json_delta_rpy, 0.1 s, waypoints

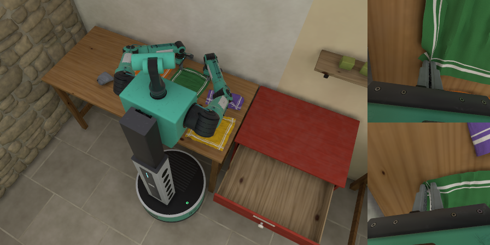R 689 41 813, 0 0 -100, -100 -6 0, 9. L 682 282 813, 1 -1 -100, -100 -5 -1, 2. Base. Camera -536 -533 2385, 43 29 -85, 51 -86 -4

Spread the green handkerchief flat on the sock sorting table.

{"right": {"position": {"x": -1.0, "y": -1.0, "z": -4.2}, "rotation": {"roll": 0.1, "pitch": 0.2, "yaw": 0.0}, "grip": 0.05}, "left": {"position": {"x": -1.1, "y": 1.0, "z": -3.4}, "rotation": {"roll": 0.5, "pitch": 0.2, "yaw": 0.0}, "grip": 0.05}, "base": {"forward": 0.3, "left": 0.2, "turn_left": 0.0}}
